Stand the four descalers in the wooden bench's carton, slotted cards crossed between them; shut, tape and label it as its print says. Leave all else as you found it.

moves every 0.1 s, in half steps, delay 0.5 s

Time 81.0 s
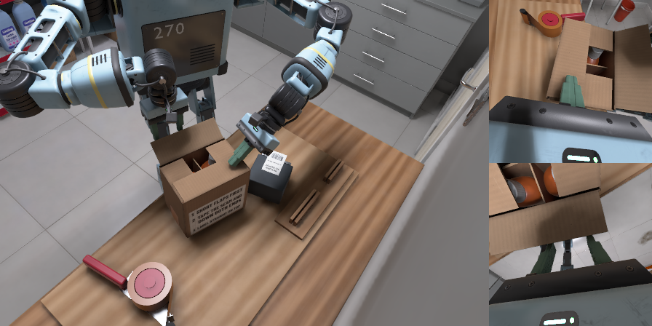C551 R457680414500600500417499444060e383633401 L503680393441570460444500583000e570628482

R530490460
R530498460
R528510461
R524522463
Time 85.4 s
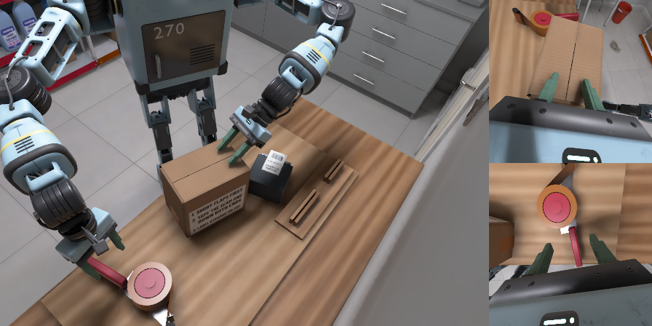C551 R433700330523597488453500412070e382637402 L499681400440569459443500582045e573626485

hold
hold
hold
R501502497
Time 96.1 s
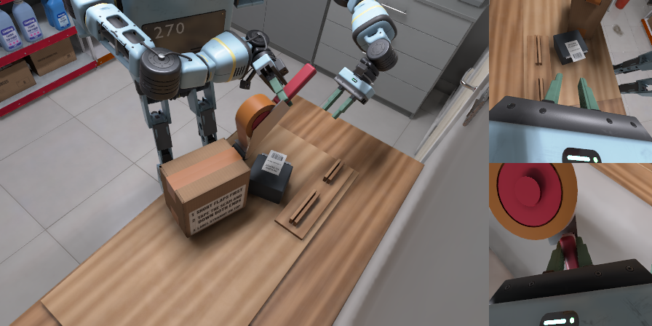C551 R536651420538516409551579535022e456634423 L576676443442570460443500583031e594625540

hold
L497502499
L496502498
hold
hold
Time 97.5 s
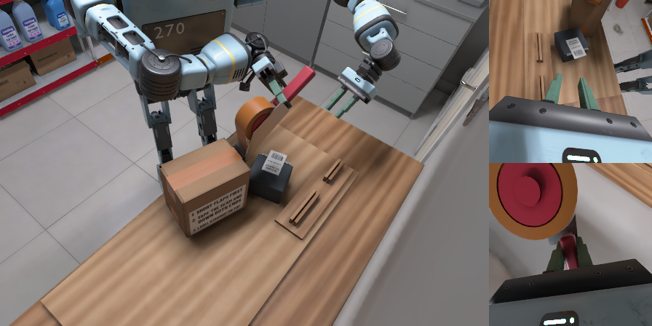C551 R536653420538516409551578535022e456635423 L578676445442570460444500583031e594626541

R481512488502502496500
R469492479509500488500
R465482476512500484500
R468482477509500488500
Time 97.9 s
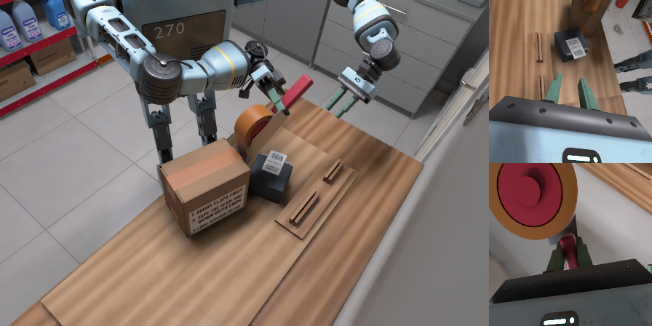C551 R536660420538516409551578535022e456638424 L578676445442570460444500583031e594626541

R479488484502500496500
hold
hold
hold
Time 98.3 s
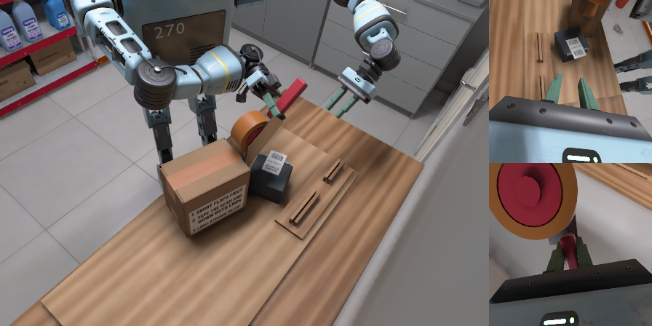C551 R532662418539519410559570540022e452641421 L578676445442570460444500583031e594626541

R508498502
R519488509
R520450514498500501500
R514414513502500496500
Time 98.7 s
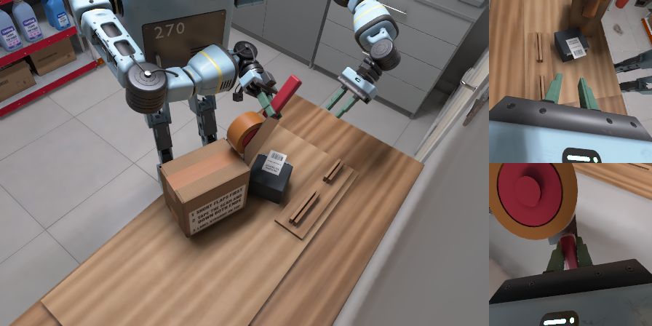C551 R529660416541520411563564543022e448641418 L579676445441570460444500583031e594626541

R501388502505500493500
R484384488509500488500
R454406464518504480500
R428438440527510470500
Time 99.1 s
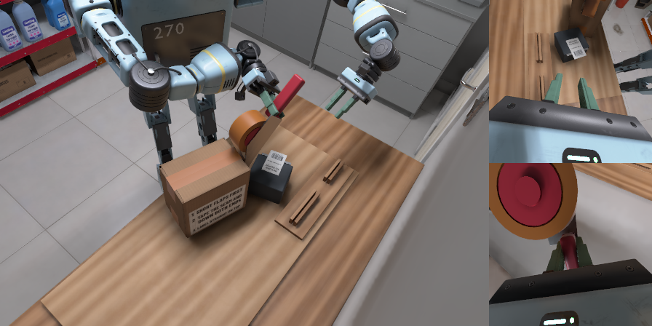C551 R531659416540520410562566542022e450640419 L578676444442571460444500583031e594626541

R412468424533512465500
R404484419535512465500 L497500499499500498500
R400494417537514464500 L490502499491500493500
R401496419537516464500 L480504498479500484500
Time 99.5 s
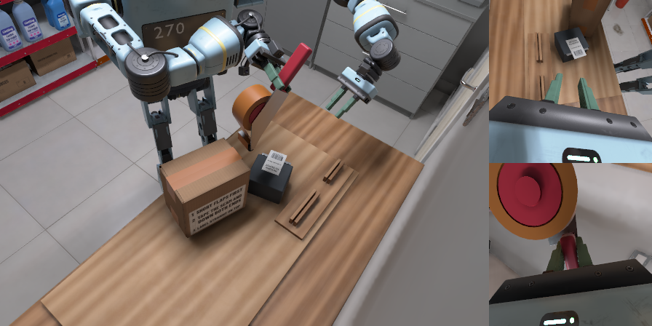C551 R530634416541522412567558546022e450631417 L578676445442570460444500583031e594626541

R404504419539520463500 L464508498464498475500
R404510419542524461500 L452508498452498465503
R403518418544526460500e413552502 L445508497446498462500
R408518422542526464500 L447504496447498464500
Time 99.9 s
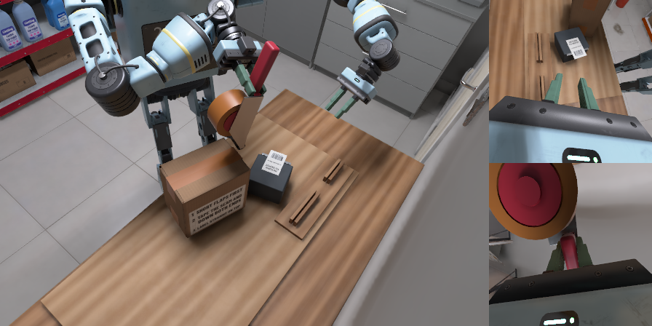C551 R511628400541535416583525550022e433634407 L578676444442571459444502583031e594626541

R434516443530520476500 L460500498460500475500
R463508468517514485500 L476498498475500485500e498494513
R478508483513510490500 L486502499484500488500
R480508482513510490500 L486502499485500490500
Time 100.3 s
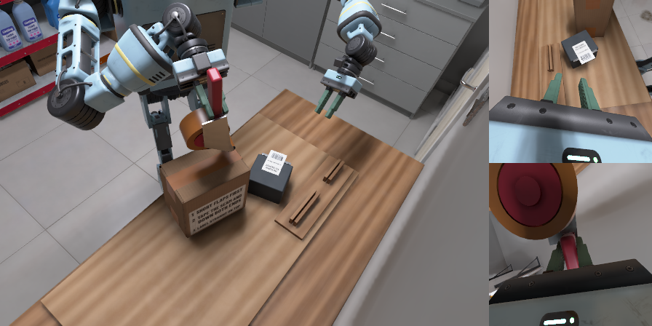C551 R490630382541548422591484538022e410644403 L570678444458567439447537576034e593626551

R477508481513510490500 L482502501485500490500
R476510482513508490500 L482500501485500490500
R477510481513508490500 L484500500485500490503
R477508481513510490500 L482502501485502490500
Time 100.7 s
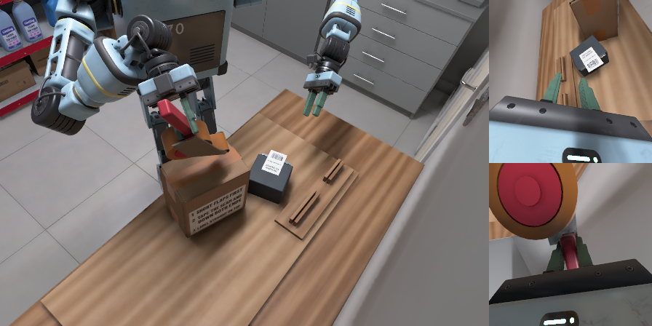C551 R477633372540556427590462520022e398651404 L562679443470555422455564563034e592626558

R478510483513510490500 L482502501484500488500
R477512481513512490500 L482502501484500488500
R477512481515512489500 L484502500484500488500
R478512483515510489500 L484500500484500488500
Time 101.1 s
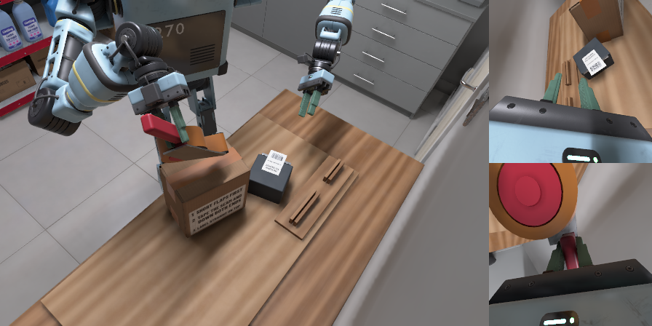C551 R472635367539560430588454510022e395653405 L559680443474549417461574555034e591627559

R477512481514510492500 L482502501484498488500
R477512481515512489500 L484502500483498487503
R473518478518514487500 L477502500478500485500
R468526473521518485500 L472502500473500481500e476562514
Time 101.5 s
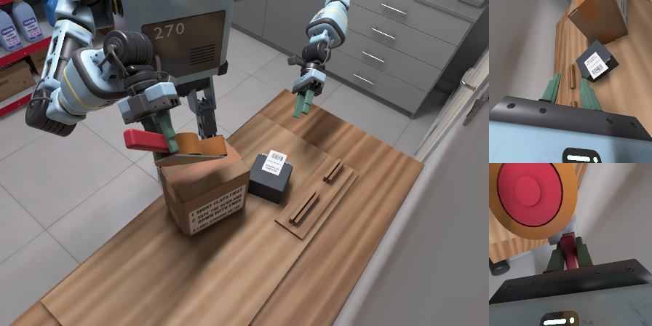C551 R467638363538564433585447498022e392655406 L555680443478540411467583546037e590633561

R464528470523520484500 L470502501472498479500e468570516
R464530470523522484500 L470504501472498479500e458578520
R467532471524524486500 L473518502473498481500e444588523
R470536473524524486500 L476530502476498482500
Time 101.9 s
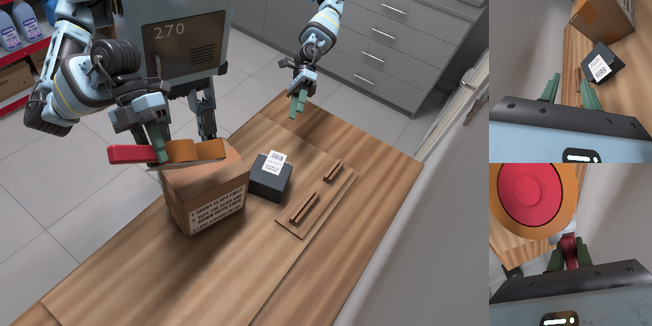C551 R463640359538567436581442487022e389657407 L552680443481532407474589536040e588641563

R470536473524524486500e505516509 L476534502477500484500
R466548469530530485500 L483538503483500487500
R459562461537538481500 L495542503493498492500
R457576458539546480500 L499534503e393566511
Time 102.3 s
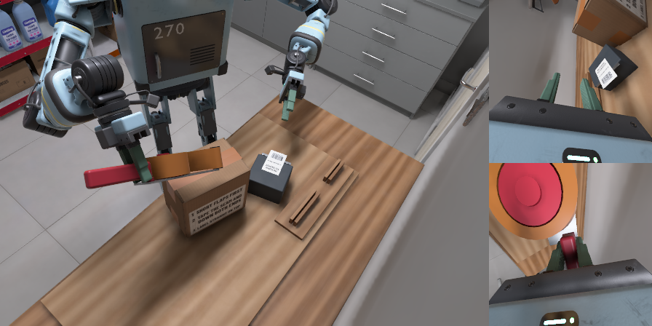C551 R455647353537573442570437466022e386660409 L545681443485515402487598517040e581656567

R462588462540550481500 Le444532503
R466594466541550483500 L502504499
R470592469540550486500
R474600471540552488500 L500500500
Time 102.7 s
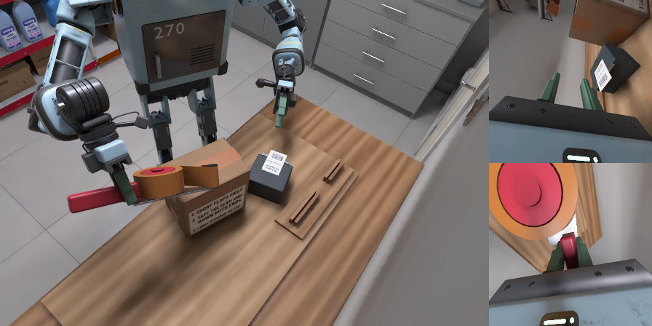C551 R447658345534581451551441437022e387663411 L540689443486500401499600500040e559679574

R480608474536552490500
R486612480534552491500
R492610482534550494500
R494604485527544496500
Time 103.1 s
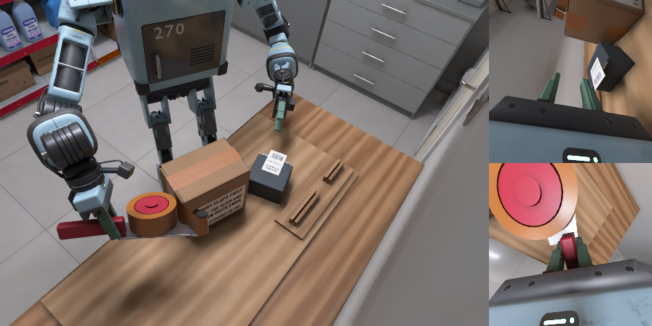C551 R439677336529589465514460410022e390667413 L540692443486500401500600500040e545688575

R497600490519532496500
R499592494511518496500
R500564496505508497500
R499536498
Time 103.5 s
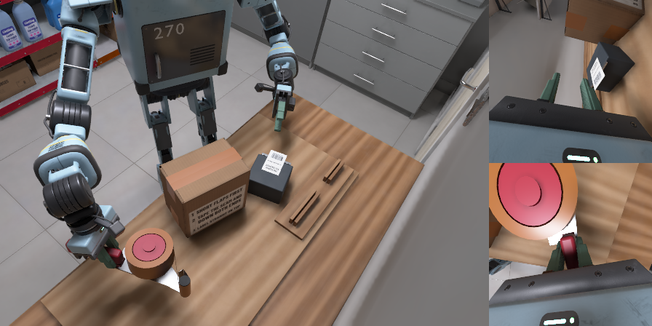C551 R434702331524595480473486405022e396668413 L540692443486500401500600500040e545688575

R502514499
hold
hold
hold
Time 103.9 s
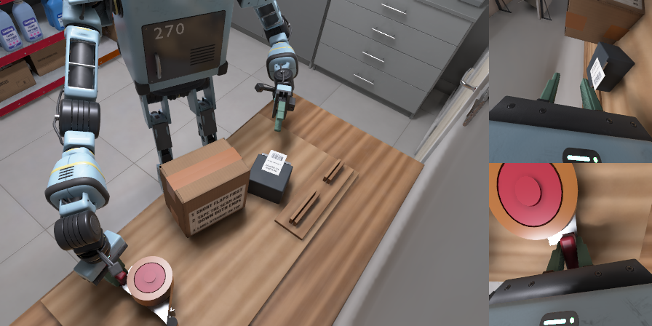C551 R433724329522597489453500412022e404663410 L540692443486500401500600500040e545688575

hold
hold
R499494498498500497500 L501500502
hold
hold
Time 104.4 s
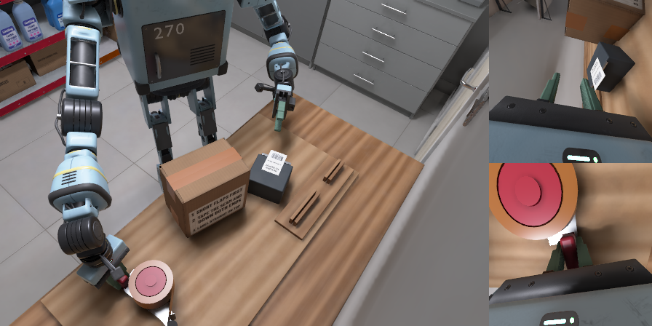C551 R433727329522597488453500412022e406662409 L540692443486500401500600500040e545688575

hold
R501502502501500497506 L502512499500498500497
R501508502 L502530496
R501512502 L503558489500498500496
R500510500 L505576481
L503574470500498500496
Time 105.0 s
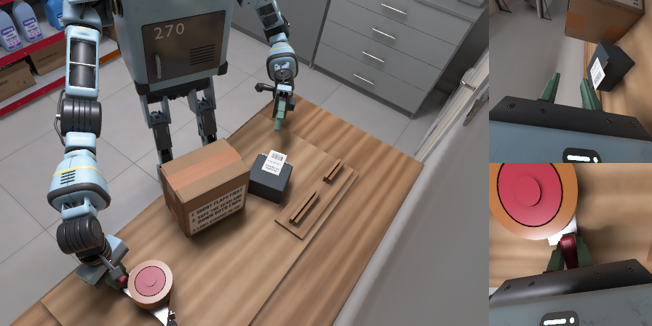C551 R433727328523597488453500412022e405662410 L540692443486500401500600500040e545688575

R501506502501500502523 L501560462
L498534457500500500496
L495512456e498512457
R499496498 L497502463502500499496e503508466
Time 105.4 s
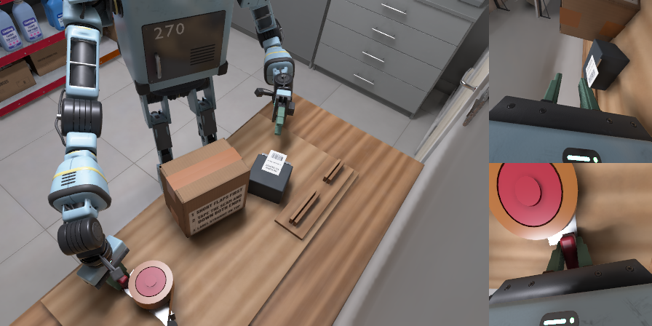C551 R433729329523597488453500412022e406662410 L541699442487500401500600500033e534693573

R499494498 L497500471e506504475
R500484500 L500500484500500500496e506502487
R500464500
R498436501 L500500500500500500496
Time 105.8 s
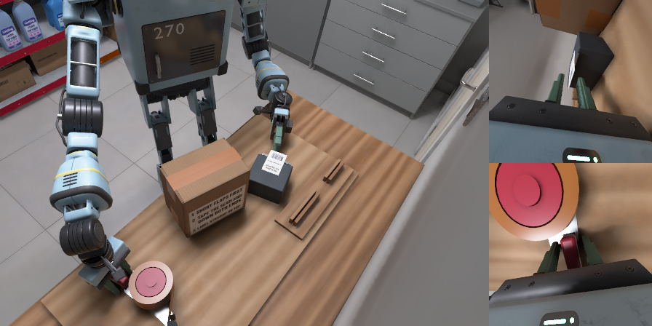C551 R433730329522597488453500412044e407661409 L541711435488500401500600500025e524700562

R500406500500498500503
R503390510499490503500 L498498501500500500497
R508388525500478504505
R514400547501460509500 L500500500500500500497
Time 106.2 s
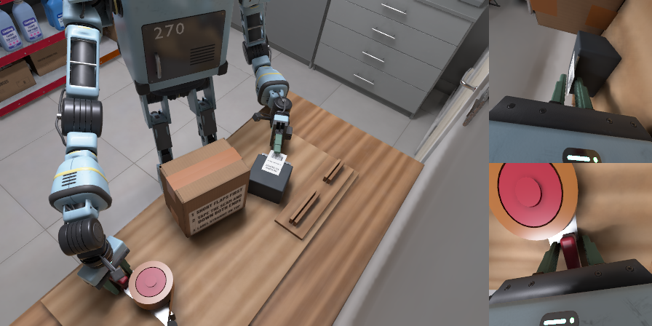C551 R433728328523597488453500412045e406662409 L541712428488500401500600500017e524701556

R517414562501446513506
R521430571500440516500 L500500500500500500497
R522440573500438516505
R524442572499436514500e469480490
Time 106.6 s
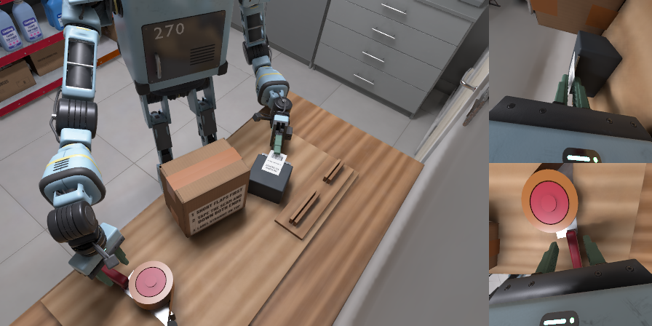C551 R433713329522597488455500411048e402663410 L541711428488500401500600500010e525701556

R523440570499436514505e445450477
R519444568500440516500e442434472
R517454562501446513500e457434474
R513466546503460510500e474450483
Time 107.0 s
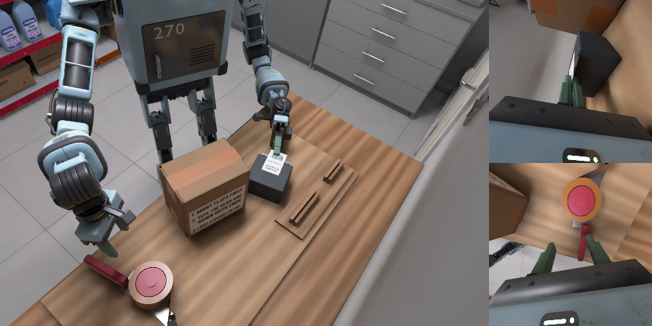C551 R437690342516599495491496401059e399663410 L540712428488500401500600500000e525701556

R507476528503474505500e487466489
R504492514e494484494
R502498503500496500500
hold
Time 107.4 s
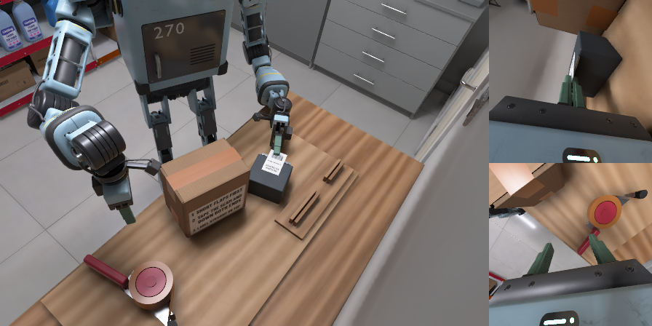C551 R442678357505600498537497407069e390655406 L540711428488500401500600500000e525701556

hold
R502498499500500500496 L505488509
L509474520
L512450528
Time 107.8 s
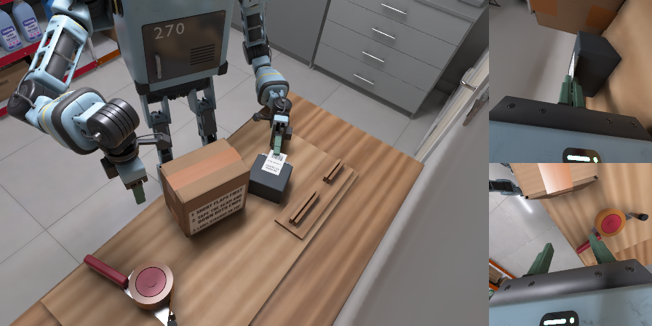C551 R444673365500600500556500417069e386647404 L540712428488500401500600500000e524701556

R501500502500500500496 L511430526
R504500502 L507436517
R507500505500500500496 L502452503
R507500505e499492498 L497454495e610444498
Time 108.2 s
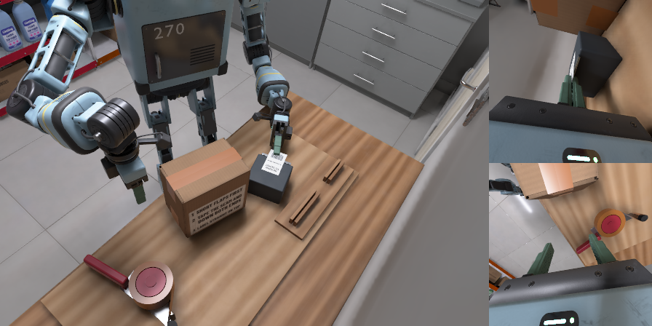C551 R444673365500600500556500417069e386647404 L540711428488500401500600500000e525701557

R507500505500500500496e498490497 L496456498498502501500e636420490
R509498504e501492497 L499458503e615420483
R511502507500500500496e501496497 L501466502e579438484
R526496517e508486493 L487442489500504500500e571438468
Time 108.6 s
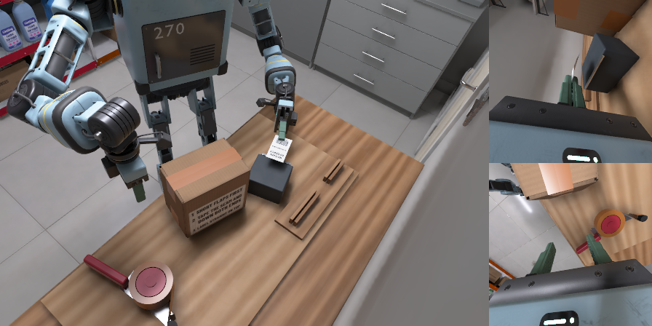C551 R445672365500600500556500417061e387647404 L543698434488500401500600500000e539695565

R548494535500500500496e518476492 L469424479502510499500e578426447
R569492547e530464487 L456424468504516495500e568432430
R586494556500500500496e540454486 L431450450509524492500e543460410
R591496560e549448485 L406474434511532491500e523480389
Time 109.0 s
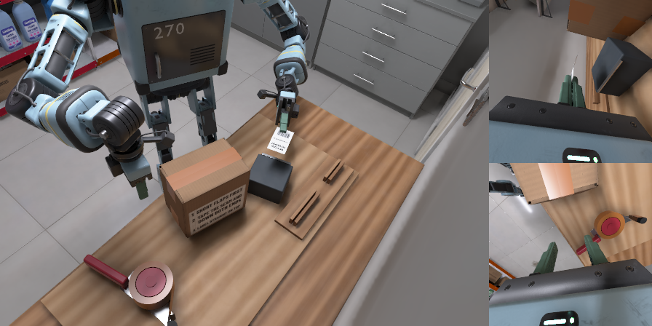C551 R446672366500600500556500417053e387646403 L543690433487499401500600499000e564680564

R587490558499500498496e554446489 L393484428511536491500e512480375
R573492550e553464495 L393494428511538491500e504470368
R551496535500500500496e541484499 L394496430511538491500e499450364
R528498521 L400496431511536491500
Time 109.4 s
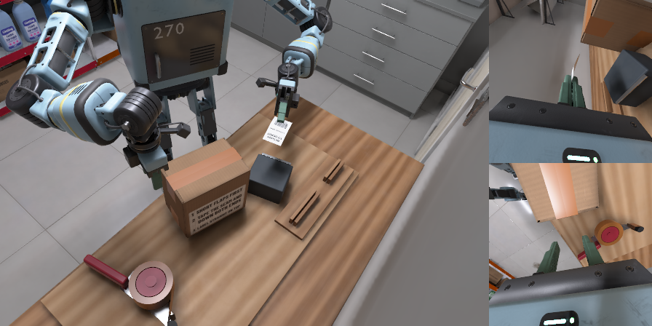C551 R456671373500600500556500417045e390641401 L537675429482501402502600501000e579666553

R511498507502500499496 L405496437511532491500
L421504449509528492500
R500500500500500500496 L451516468507518496500
L479522487
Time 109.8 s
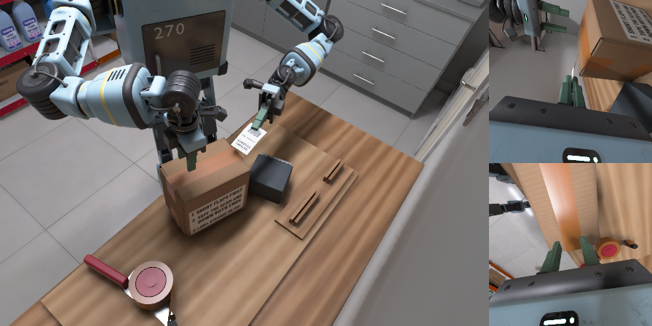C551 R475670385500600500556500417037e402631399 L516672414458512410510599509000e582661527

R501500502500500500496 L495514499502502499500
hold
R499500498499500498496
hold
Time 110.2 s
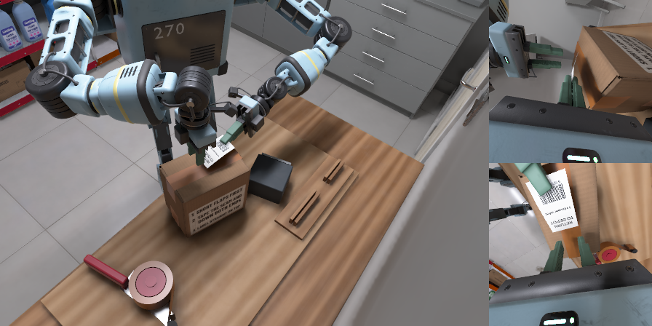C551 R479670388500600500556501417029e405630399 L496672401439522424519597512000e579647500

R500500500500500500496
hold
R500500500500500500497
R500500500
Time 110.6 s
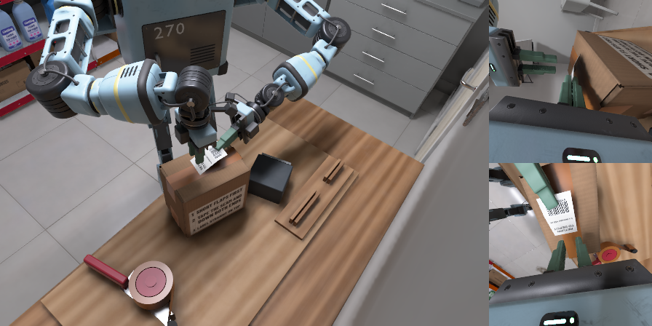C551 R479670388499600500556500417021e405630399 L493675399437523426520597513000e577646497

R501500502500500500497
hold
R500500500500500500497
hold
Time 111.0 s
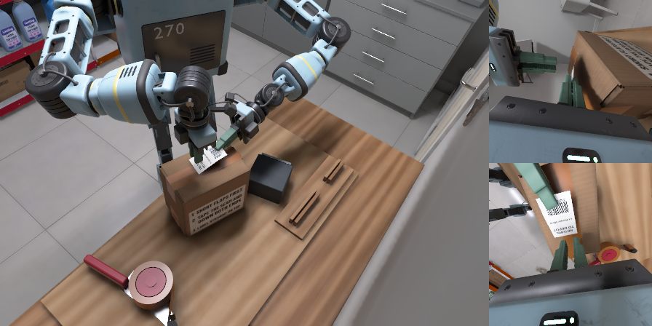C551 R479670388500600500556500417013e405630399 L493675399437524426520597514000e577646497

hold
L502504499
L506510499
R504510502 L511516496
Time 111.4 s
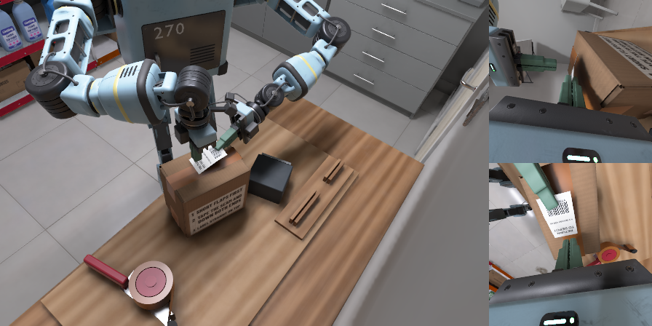C551 R479670388500600500556500417002e405630399 L493675399437524426520597514000e577646497

R509522507 L514520496
R515538510 L512518497
R518548510 L511514496
R511546507 L508510498
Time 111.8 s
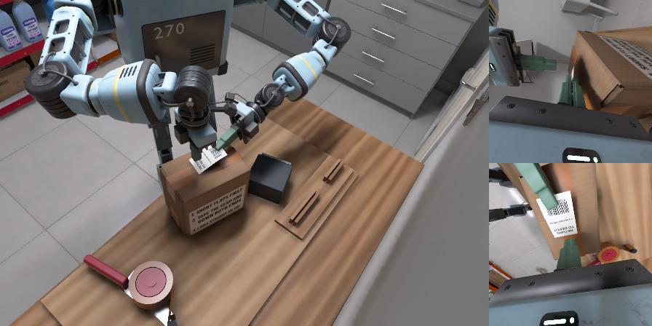C551 R479670388500600500556500417000e405630399 L493675399437524426520597514000e577646497

R504534502
R500524500
R500518500
R500512500
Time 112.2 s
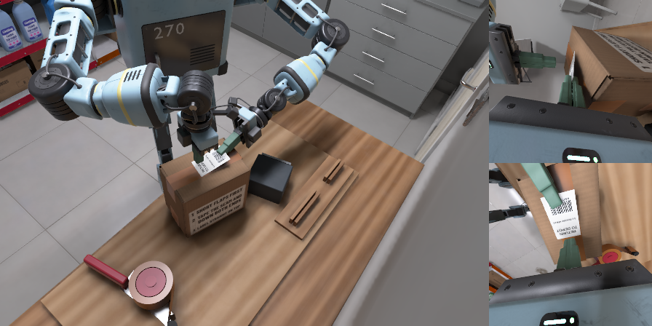C551 R480675389500600500556500417000e406633400 L496679398437523426520597514000e577648498

R500508500
hold
hold
L500492500
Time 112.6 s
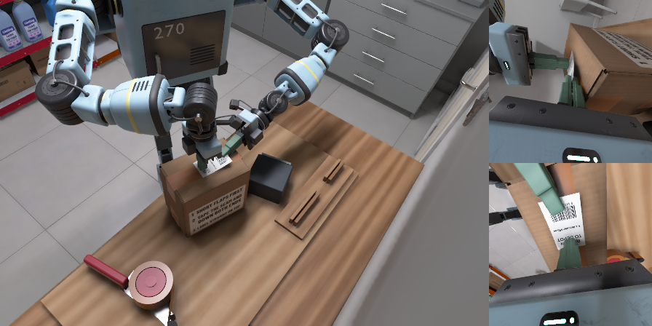C551 R482683390500600500556500417000e407637400 L497680398437523426520597513000e577649498

L500486500500500500518
L502488499
L503494501
hold
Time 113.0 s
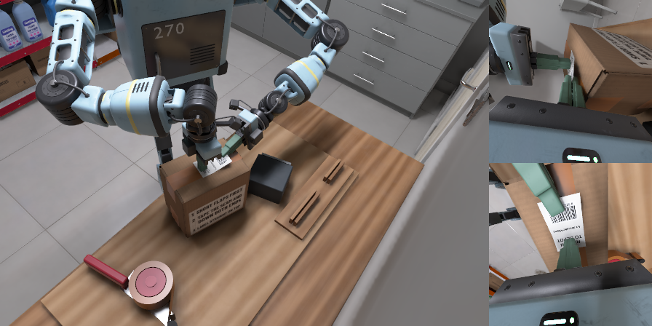C551 R482683390500600500556500417000e407637400 L497680398437524426520597514000e577649498

hold
hold
hold
L514502508
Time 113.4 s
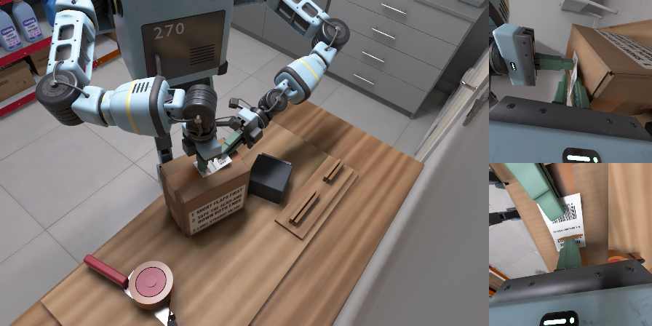C551 R482683390500600500556500417000e407637400 L496678398437523426520597513018e577647497

L529500518500500500506
L543496530
L556494541502498499536
L563468556
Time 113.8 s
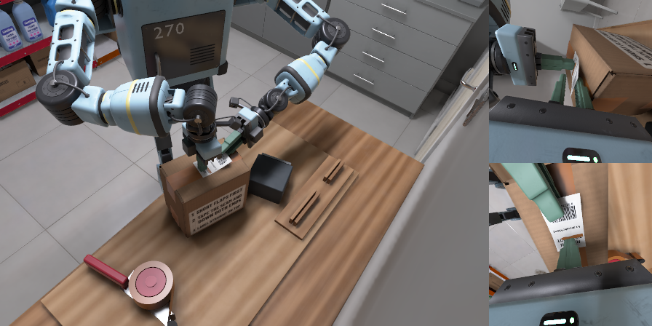C551 R482683390500600500556500417000e407637400 L497678398437523426520597513018e577647498

L568450569502500499540
L562430570499502498537
L552436562500502500533
L537454543
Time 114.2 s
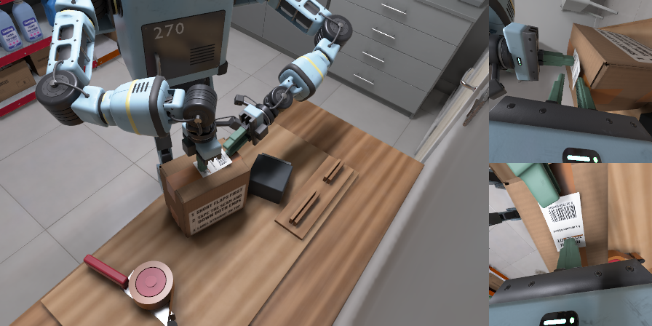C551 R482683390500600500556500417000e407637400 L502677401437523426520597513024e580646502

L524470525
L512486512
hold
hold
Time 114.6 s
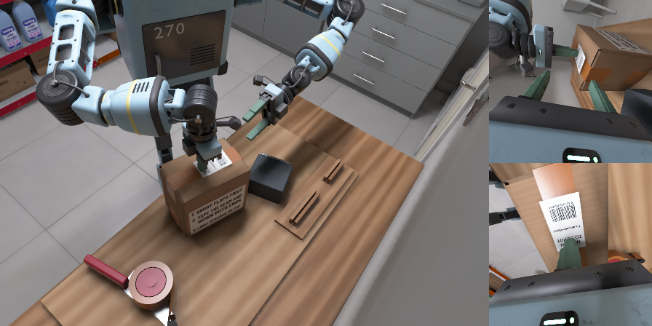C551 R482683390500600500556500417000e407637400 L515667415437523426520597513081e590634518

hold
hold
hold
L501500497
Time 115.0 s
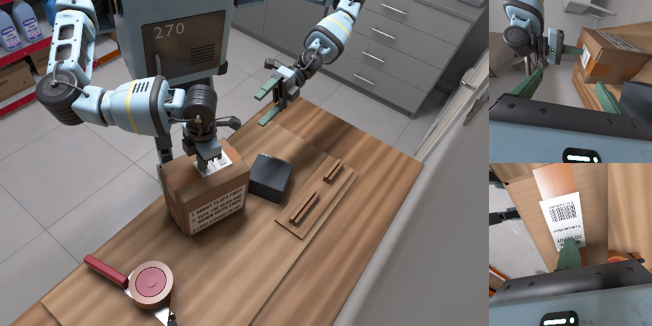C551 R482683390500600500556500417000e407637400 L521660422437523426519597513100e593626527

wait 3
R500496500
R505488504
R523488516
R539496528
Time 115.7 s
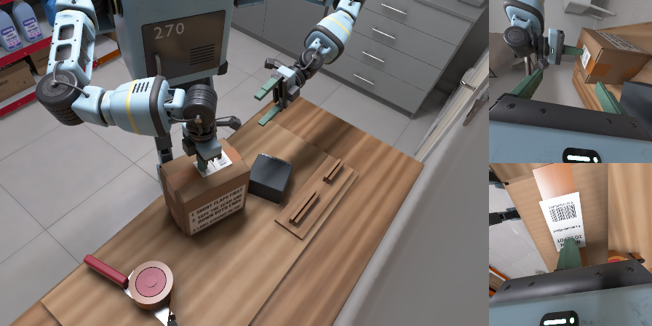C551 R482683390500600500556500417000e407637400 L521660422437523426519597513100e593626527

R534508522
R514516508
R500514500
hold
R500496500
